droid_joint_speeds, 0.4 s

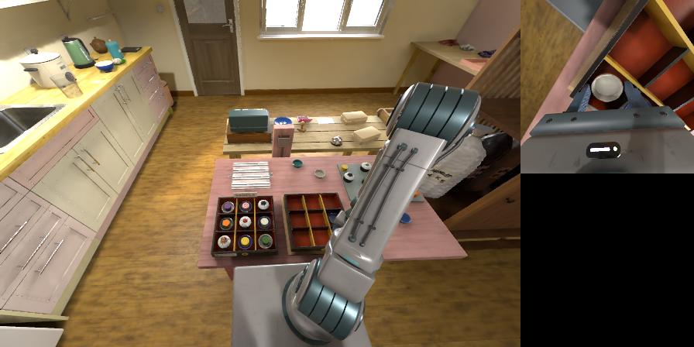R joints 35 35 -7 141 44 6 -38, 292 -207 832, 0 0 -100, 73 69 0, 64. Torso joints 561. Base. Camera 2 146 1570, 66 -4 -75, -5 -100 0

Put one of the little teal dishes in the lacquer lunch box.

[-0.41, -0.21, -0.67, -0.13, -0.19, 0.51, 0.05, 0.39, 0.000, 0.000, 0.000, 0.000]
